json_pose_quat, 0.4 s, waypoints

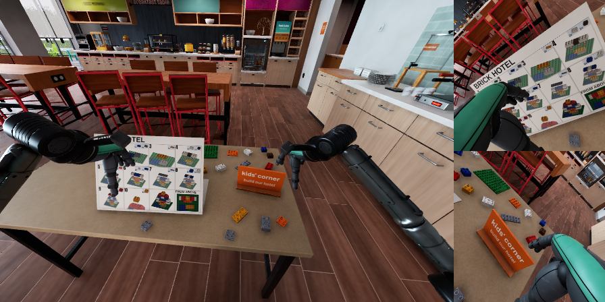R 524 -284 914, 0 0 -100, 100 0 0, 96, tips 15 -12 123, 24 104 125, 6 106 125, -10 40 68, -21 39 60. L 521 230 961, 0 0 -100, -100 0 0, 96, tips 15 12 123, 21 -105 124, 4 -106 125, -12 -106 122, -28 -104 102. Base. Head -8 26. Camera 161 -13 1284, 81 -13 -58, -14 -99 2
{"right": {"position": [0.524, -0.284, 0.914], "rotation": [0.000, 0.705, 0.709, 0.000], "gripper": 0.096, "thumb": [0.015, -0.012, 0.123], "index": [0.024, 0.104, 0.125], "middle": [0.006, 0.106, 0.125], "ring": [-0.010, 0.040, 0.068], "little": [-0.021, 0.039, 0.060]}, "left": {"position": [0.521, 0.230, 0.961], "rotation": [0.000, 0.707, -0.707, 0.000], "gripper": 0.096, "thumb": [0.015, 0.012, 0.123], "index": [0.021, -0.105, 0.124], "middle": [0.004, -0.106, 0.125], "ring": [-0.012, -0.106, 0.122], "little": [-0.028, -0.104, 0.102]}, "base": [0.000, 0.000, 0.000], "head": [-0.142, 0.461]}

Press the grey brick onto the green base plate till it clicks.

{"right": {"position": [0.510, -0.272, 0.889], "rotation": [-0.002, 0.614, 0.789, 0.003], "gripper": 0.065, "thumb": [0.015, 0.009, 0.124], "index": [0.024, 0.083, 0.125], "middle": [0.006, 0.086, 0.125], "ring": [-0.010, 0.041, 0.066], "little": [-0.021, 0.039, 0.059]}, "left": {"gripper": 0.066, "thumb": [0.015, -0.008, 0.124], "index": [0.021, -0.086, 0.125], "middle": [0.004, -0.086, 0.125], "ring": [-0.012, -0.086, 0.122], "little": [-0.028, -0.094, 0.108]}}
